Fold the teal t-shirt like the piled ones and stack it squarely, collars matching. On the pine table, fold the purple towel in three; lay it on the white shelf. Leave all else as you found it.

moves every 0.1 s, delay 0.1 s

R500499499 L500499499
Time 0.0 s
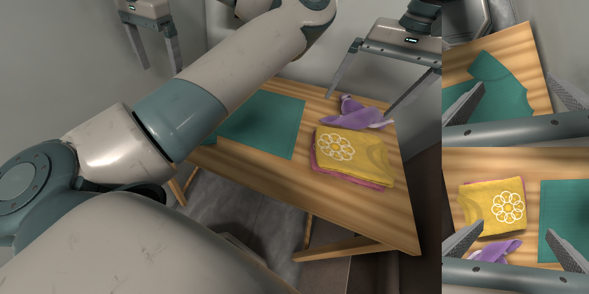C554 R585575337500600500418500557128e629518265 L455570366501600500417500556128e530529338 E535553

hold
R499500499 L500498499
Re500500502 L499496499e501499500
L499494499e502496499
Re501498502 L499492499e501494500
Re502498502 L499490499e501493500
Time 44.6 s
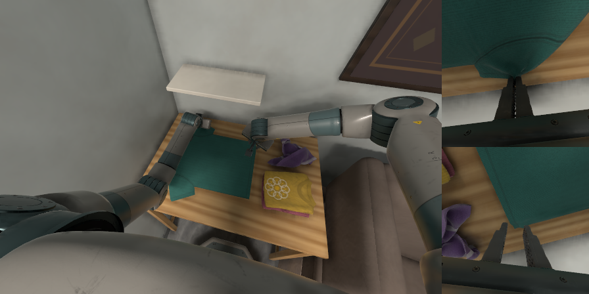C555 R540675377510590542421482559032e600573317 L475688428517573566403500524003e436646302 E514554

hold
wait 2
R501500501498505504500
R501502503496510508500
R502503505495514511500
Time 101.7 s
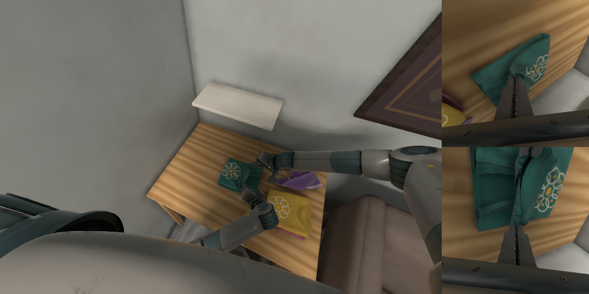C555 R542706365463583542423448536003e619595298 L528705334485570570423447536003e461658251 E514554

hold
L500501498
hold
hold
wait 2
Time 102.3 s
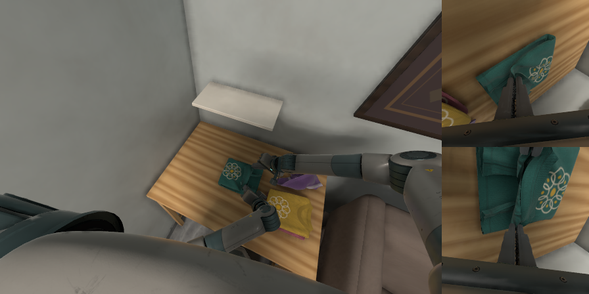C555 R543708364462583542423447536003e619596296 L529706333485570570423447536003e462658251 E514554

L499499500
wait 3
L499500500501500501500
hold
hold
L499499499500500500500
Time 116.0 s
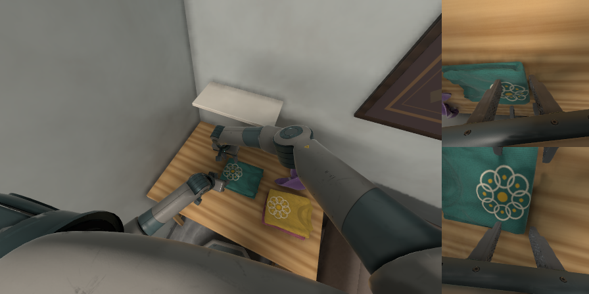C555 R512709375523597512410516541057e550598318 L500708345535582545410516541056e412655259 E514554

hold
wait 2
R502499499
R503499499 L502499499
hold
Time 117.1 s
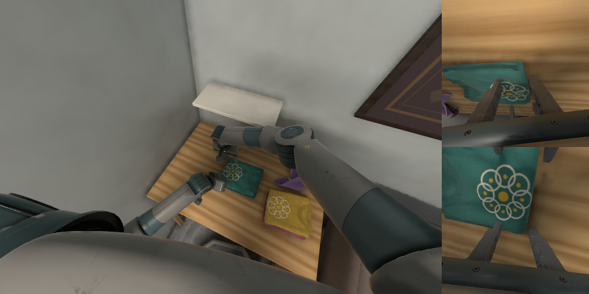C555 R513710375523597512410516541057e550598318 L501709345535582545410516541056e413655259 E514554

R501513499 L501513499
R501513499 L501513499
R501512499 L501512499
R501510499 L501510499
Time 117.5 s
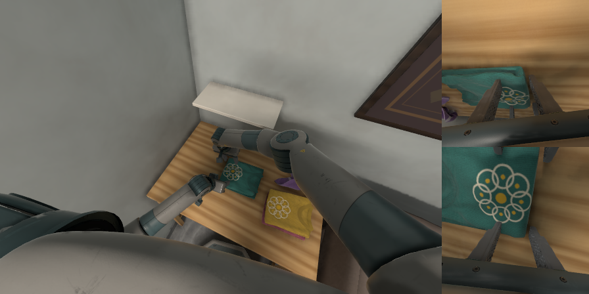C555 R513714375523597512410516541057e547602316 L501713345535582545410516541056e413656258 E514554

R500509499 L500508499
R500507499 L500506499
R501504499
R501501499500500500493 L501502498500500500494
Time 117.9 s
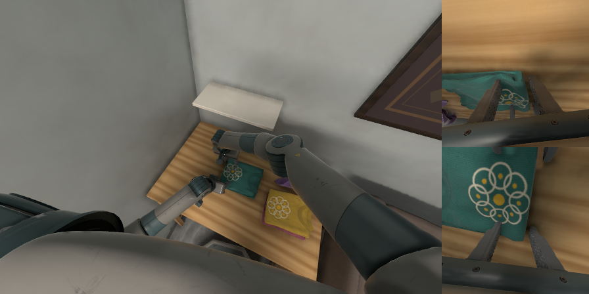C555 R513717376523597512410516541057e544604314 L501716345535582545410516541056e414656258 E514554

R502500498 L502500498
R503499497500500500494 L503499498500500500492
R504499497 L504499498
R505499497501500500493 L504499497500500501493
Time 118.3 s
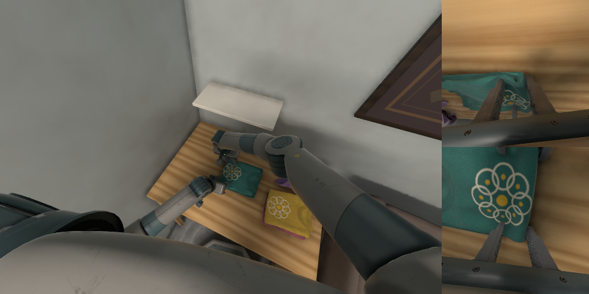C555 R514717375523597512410516541044e545604314 L501716345535582545410516541044e414656258 E514554

R505499497 L505499497
R505499497500500500494 L504499497500500500494
R505498497 L505499497
R504498497500500501494 L504499497500500500494
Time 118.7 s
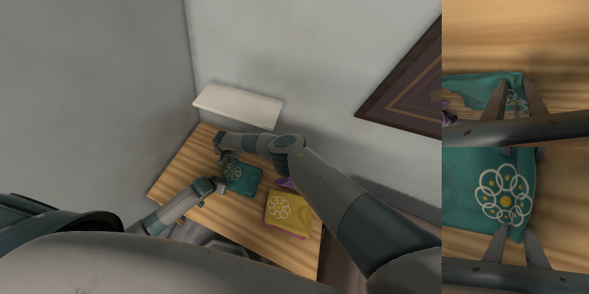C555 R515717375523597512410516541032e547603315 L503716344535582545410516541031e415656257 E514554

R504499497 L504499497
R505499497500500500494 L504499497500500500494
R505499497500500500500 L505499497
R505499497500500500493 L505499497500500500494
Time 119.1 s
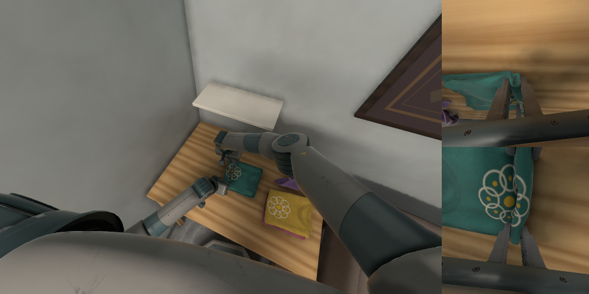C555 R516717374523597512410516541020e549603315 L504715344535582545410516541020e416656257 E514554

R505499497 L505499497
R505499497 L505500497
hold
hold
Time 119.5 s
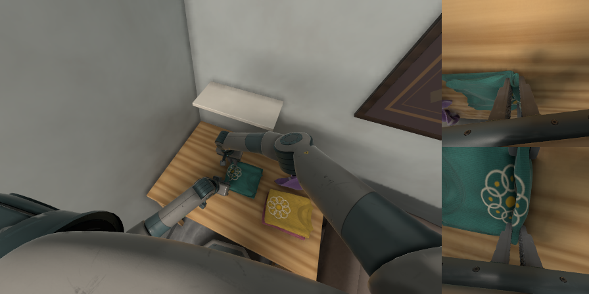C555 R518717374523597512410516541015e551602316 L505715343535582545410516541015e417657257 E514554

L501499499
R501500499500500500493 L501499499500500500493
R501500499500500500493 L501499499500500500493
R501500499500500500495 L501500499500500500493
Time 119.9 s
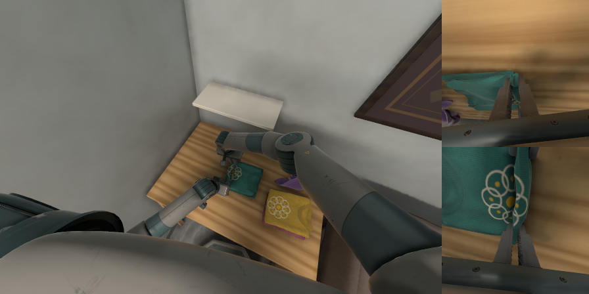C555 R518717374523597512410516541010e552602316 L505715343535582545410516541010e418657257 E514554

R501500499500500500495 L500500499500500500495
L500500499500500501495
L500500499500500501495
hold
hold
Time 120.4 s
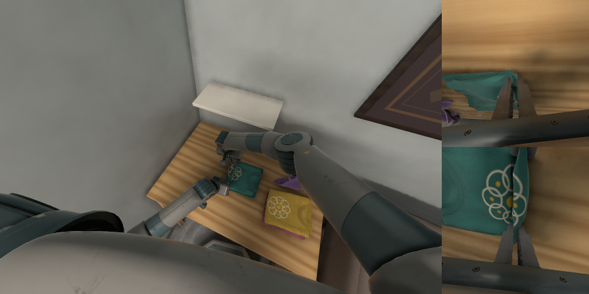C555 R518717374523597512410516541009e551602316 L505715343535582546410516541009e418657256 E514554

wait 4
R501492498 L501492499e497499506
R502484498 L502484499e496499506
R503477498 L502477499
R504474498 L503474498
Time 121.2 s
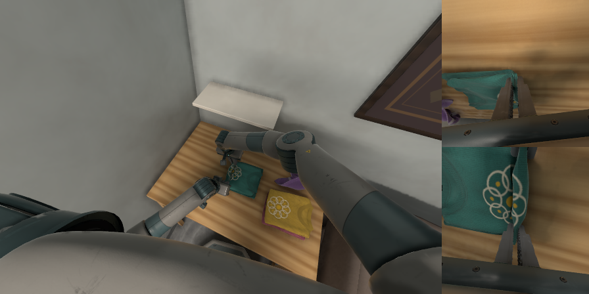C555 R518714373523597512410516541008e555599317 L505713343535582545410515541009e417657258 E514554

R504473497 L504474497
R505473497 L505474497
R505473496 L506473497
R506473496 L506473497
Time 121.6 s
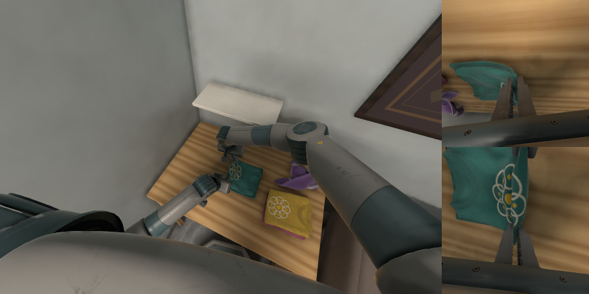C555 R519705373523597513410516541008e560593320 L506704342535582545410515541009e417657258 E514554

R507473496 L506473497
R507473496500500500500 L507474496
R508473496501500501500 L508473496
R509473495 L509473495501500501500
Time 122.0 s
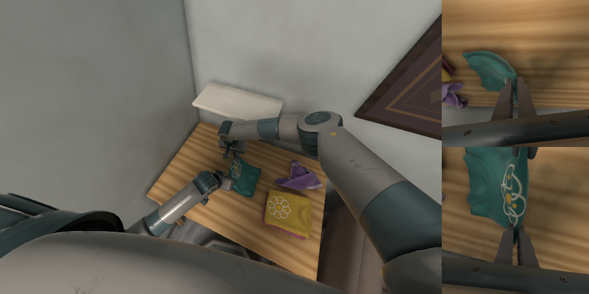C555 R521697372523597513410516541008e567586322 L509695341535582545410515541009e420657260 E514554

R511471494501500502500 L511471494501500502500
R513471492 L513471493501500502500
R514470492501500502500 L514470492501500502500
R515471491501500502500 L515471492501500503500
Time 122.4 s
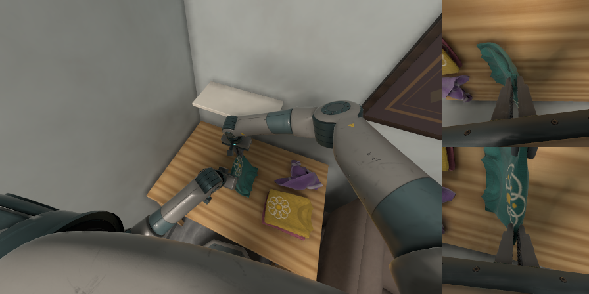C555 R525687370521597514410513541008e575578323 L512686340533582546410514541009e425658261 E514554

R516471491501500502500 L516471491
R516472491500500502500 L515472492501500503500
R515474491500500502500 L515473492
R514475492500500503500 L514475492501500502500
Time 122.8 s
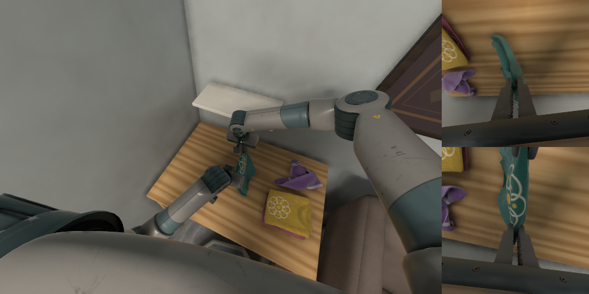C555 R530678368518597515410511541008e585571323 L517677337531583547410511541009e433658264 E514554

R513477492501500503500 L513477492502500502500
R512478493 L512479493502500503500
R512480493501500502500 L512480493502500503500
R512480493501501502500 L511480493501500503500e521498512
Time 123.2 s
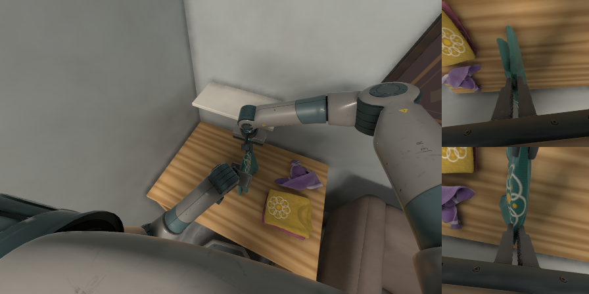C555 R534671365515598516409507541008e593566321 L521669335529583548409507541009e441659266 E514554

R511481493501501503500 L511481493501500503500
R511482493501500503500 L511482494501500503500
R510483494501500503500 L511483494501500503500
R510484494501500503500 L510483494501500503500
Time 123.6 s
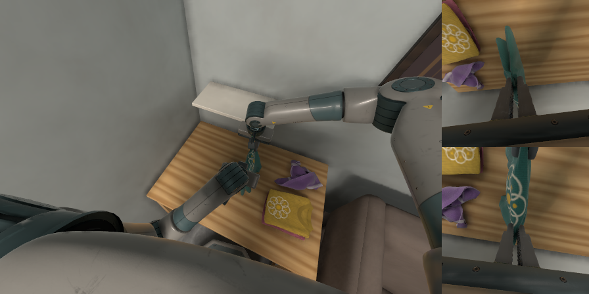C555 R537665364513598517409504542008e598563320 L525664333526583549409504542009e446658268 E514554

R509485494501500503500e515489494 L509485493501500503500
R508486494 L508486494502500502500
R505490495501500501500 L506490495
R503495496501500501500 L503495497501500501500
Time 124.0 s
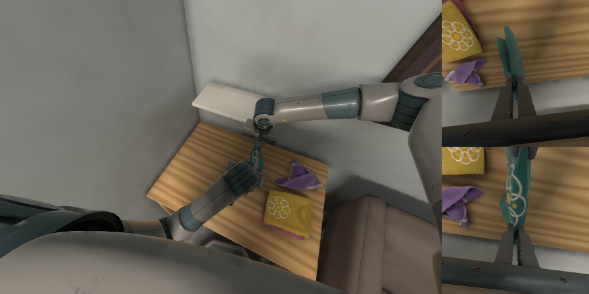C555 R541660362509598518409501542008e604558317 L528659332524583551409501541009e453657270 E514554

R500498498
hold
L499499499
hold
